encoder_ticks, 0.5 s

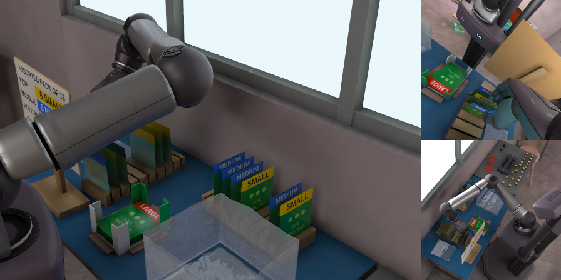R joints 0 73 84 81 -42 101 -112, 367 304 167, 6 1 -100, -97 -23 -6, 14, tips 15 26 124, 15 68 125, 7 43 74, -10 40 66, -21 39 59. Torso joints 683. Base. Camera 51 -711 707, 43 77 -48, 87 -49 1
2051,2882,3004,2968,1575,3194,778,14,15,26,124,15,68,125,7,43,74,-10,40,66,-21,39,59,683,0,0,2048

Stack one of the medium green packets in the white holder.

2037,2896,2993,2969,1558,3198,740,15,15,26,124,15,68,125,7,43,74,-10,40,66,-22,40,59,683,0,0,2048
